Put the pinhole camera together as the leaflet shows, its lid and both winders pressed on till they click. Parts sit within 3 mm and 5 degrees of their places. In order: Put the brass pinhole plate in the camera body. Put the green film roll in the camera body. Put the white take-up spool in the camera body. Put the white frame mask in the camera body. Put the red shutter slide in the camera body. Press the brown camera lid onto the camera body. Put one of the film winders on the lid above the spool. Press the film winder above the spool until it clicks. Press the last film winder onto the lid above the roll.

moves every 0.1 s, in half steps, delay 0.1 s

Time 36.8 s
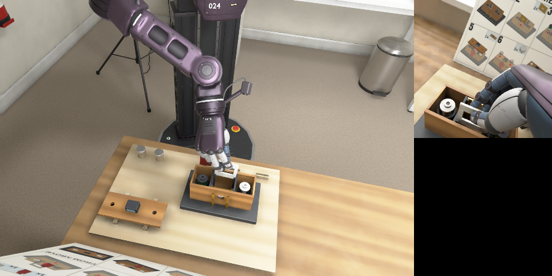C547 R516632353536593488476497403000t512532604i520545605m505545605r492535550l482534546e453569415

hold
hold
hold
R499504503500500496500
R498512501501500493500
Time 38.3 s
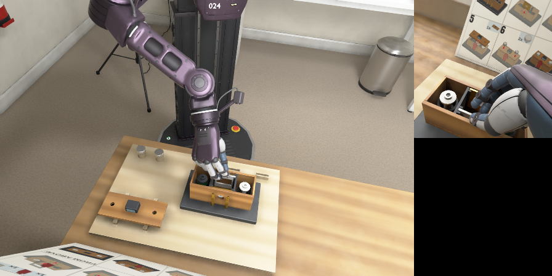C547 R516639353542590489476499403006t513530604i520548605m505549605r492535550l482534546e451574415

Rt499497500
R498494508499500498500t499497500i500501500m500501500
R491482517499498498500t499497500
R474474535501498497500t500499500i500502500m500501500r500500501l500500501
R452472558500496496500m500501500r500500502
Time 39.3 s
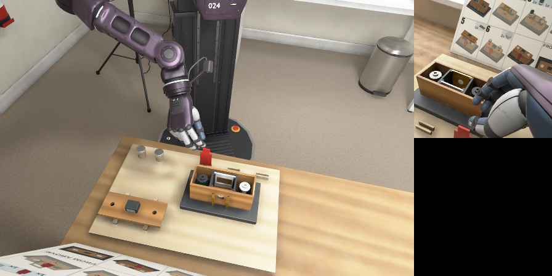C547 R501632370547588490480499402013t512526604i521552605m505552605r492535553l482534548e429571426

Rl500500501
R500500504500498500500r500500501
hold
Rr500499501
R503502501l501499501
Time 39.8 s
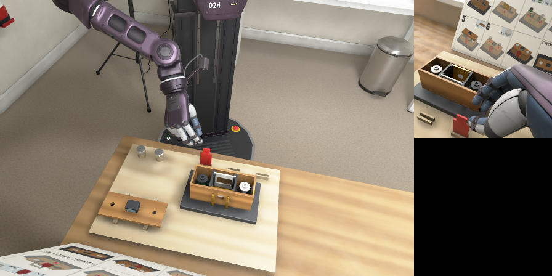C547 R500632373548587491482500402013t512526604i521552605m505552605r492535555l482534549e426571429

R506512499
R514524497500498500500
R522534495
R527538494500498500500
R521536497
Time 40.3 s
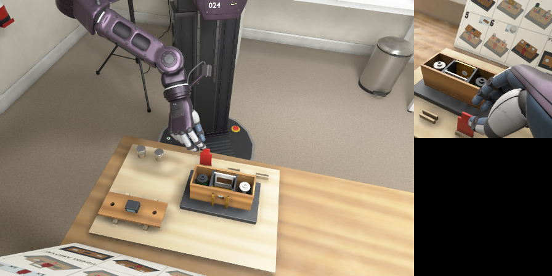C547 R502637372548587492483500402013t512526604i521552605m505552605r492534555l482533550e428573427

R513526499t500503500i499495500m500496500
R505514502
R504506503t500503501i500494500m500495500
Rt500503501i500494500m500495500
R501500502t500504500i500494500m500495500
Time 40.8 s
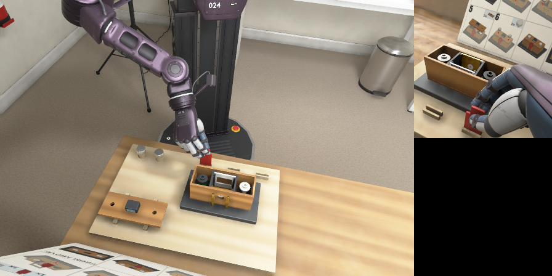C547 R505642372548587492483500401006t512529604i520547606m505547605r492534555l482533550e432577424

Rt500506500m500495500
Rt500504500i500498499m500498500
Rt501506498i499496499m500499499r500500499
Rt501507497m500499498r500500498l500500498
Ri499498499r500500497
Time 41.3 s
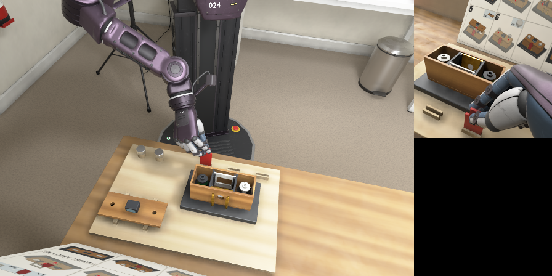C547 R505642372548587492483500401000t513531605i520543606m505544605r492534555l482533550e431577424

Rt500506498i499497499l500500498
R503496501r500500498l500500498
R503482501
R503464496
R506440483501500502500r500501499l500501499
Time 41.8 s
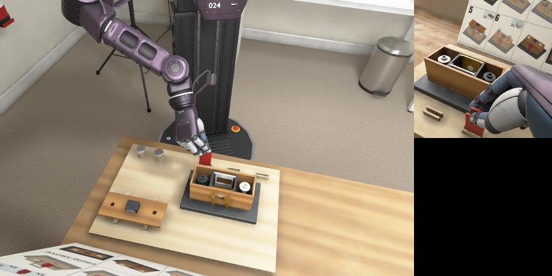C547 R505641371548587492483500401000t512532605i520543606m505544605r492534552l482533547e431577424

R512424468503500505500e520442491
R519414448504500507500
R523414430505498509500
R528436411506498510500
R532462397505500513500
